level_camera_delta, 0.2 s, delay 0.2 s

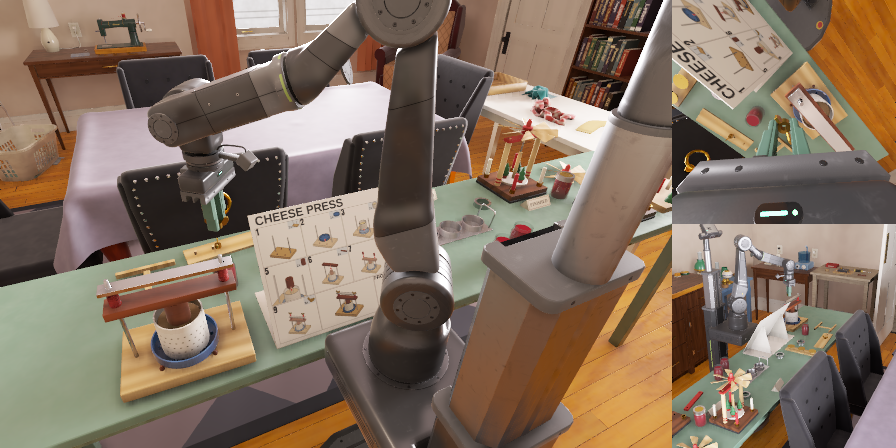R -225 433 642, 0 100 1, -26 1 -97, 17. Base. Camera 731, 1 56 83, 100 -1 0

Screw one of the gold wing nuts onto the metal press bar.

R506501464499500500484 B500500500
